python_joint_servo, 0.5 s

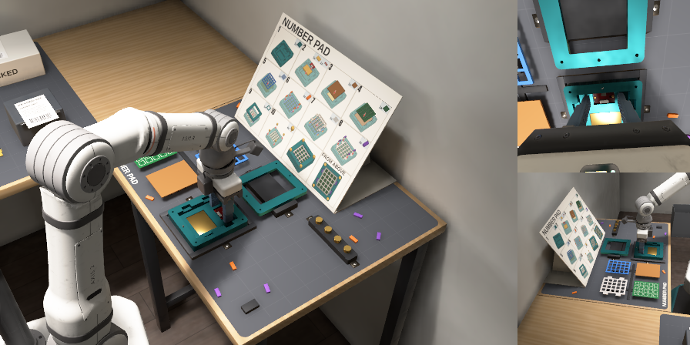R joints -34 5 118 0 57 22, 396 229 24, 0 0 -100, 20 -98 0, 47. Torso joints 252. Camera 134 -634 985, 27 67 -69, 93 -38 0
arm.servo_j([-0.597, 0.093, 2.053, 0.003, 0.994, 0.392])
arm.gripper.move(0.047)
torso.move(0.252)

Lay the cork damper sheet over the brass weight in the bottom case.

arm.servo_j([-0.679, 0.055, 1.970, 0.000, 1.113, 0.896])
arm.gripper.move(0.087)
